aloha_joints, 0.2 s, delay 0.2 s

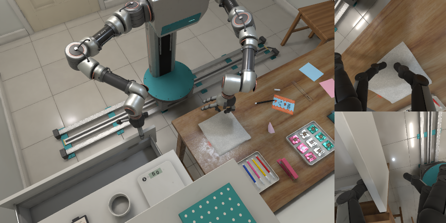R joints 97 72 -108 110 88 -78 -133, 535 -484 753, 1 0 -100, -99 15 -1, 74, tips 0 -53 144, 23 102 129, 0 38 147, -23 100 131. L joints 97 -11 -118 32 -65 80 85, 674 -63 799, 4 4 -100, 70 71 6, 15, tips 0 17 145, 23 -103 129, 0 -16 147, -23 -102 129. Torso joints 528. Base. Camera 1055 -613 1857, -42 24 -87, 48 87 1
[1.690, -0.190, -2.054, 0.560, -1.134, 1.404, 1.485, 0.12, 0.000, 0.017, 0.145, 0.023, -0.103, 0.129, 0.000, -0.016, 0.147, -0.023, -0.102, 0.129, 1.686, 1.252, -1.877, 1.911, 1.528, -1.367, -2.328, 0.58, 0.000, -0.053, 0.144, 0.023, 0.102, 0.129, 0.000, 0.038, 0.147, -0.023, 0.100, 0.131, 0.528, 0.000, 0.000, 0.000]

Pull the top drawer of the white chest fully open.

[1.695, -0.187, -2.053, 0.570, -1.135, 1.402, 1.492, 0.13, 0.000, 0.017, 0.145, 0.023, -0.103, 0.128, 0.000, -0.016, 0.147, -0.023, -0.103, 0.129, 1.677, 1.444, -1.871, 2.155, 1.471, -1.402, -2.264, 0.42, 0.000, -0.030, 0.144, 0.023, 0.103, 0.129, 0.000, 0.038, 0.147, -0.023, 0.103, 0.128, 0.528, 0.000, 0.000, -0.001]
